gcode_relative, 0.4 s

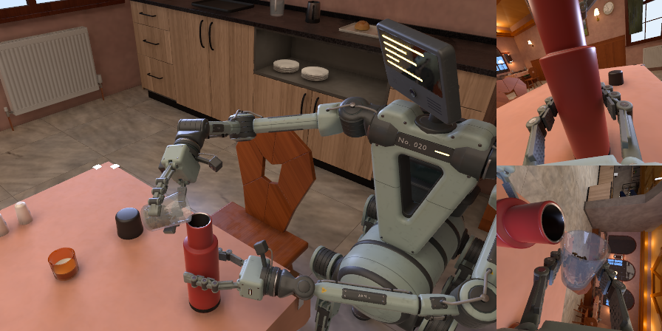R 720 -307 274, 81 46 -36, 43 -5 90, 58. L 668 -273 119, 42 -91 0, -91 -42 0, 71. Camera 1099 239 803, -65 -55 -53, -65 76 1

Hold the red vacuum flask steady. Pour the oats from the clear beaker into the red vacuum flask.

T1 G91 G1 X-6.2 Y6.7 Z11.0 A-12.0 B-11.7 C1.2 S49.9
T2 G91 G1 X-0.1 Y0.0 Z0.0 A0.0 B0.0 C0.0 S58.2
